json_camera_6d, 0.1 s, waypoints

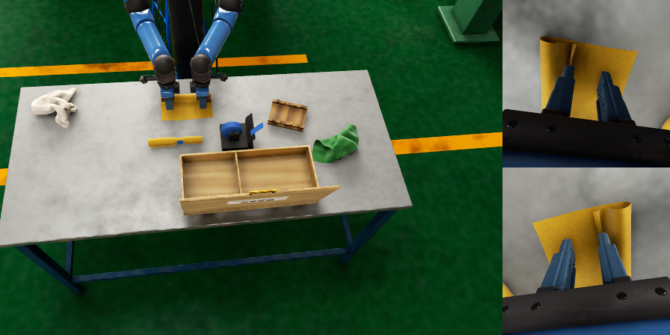R -332 -262 1737, -8 48 87, -10 -87 47, 32. L -200 -270 1754, -7 48 88, 11 88 -47, 31. Base. Camera 2312, 8 -48 -88
{"right": {"position": [-0.332, -0.262, 1.737], "rotation": [-0.992, 0.053, -0.115, -0.102, -0.875, 0.473], "gripper": 0.032}, "left": {"position": [-0.200, -0.270, 1.754], "rotation": [0.992, -0.058, 0.115, 0.106, 0.876, -0.470], "gripper": 0.031}, "base": [0.000, 0.000, 0.000]}

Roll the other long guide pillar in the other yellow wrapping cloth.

{"right": {"position": [-0.332, -0.261, 1.735], "rotation": [-0.993, 0.051, -0.111, -0.097, -0.877, 0.471], "gripper": 0.032}, "left": {"position": [-0.200, -0.267, 1.751], "rotation": [0.992, -0.056, 0.114, 0.104, 0.875, -0.474], "gripper": 0.034}, "base": [0.000, -0.001, -0.001]}
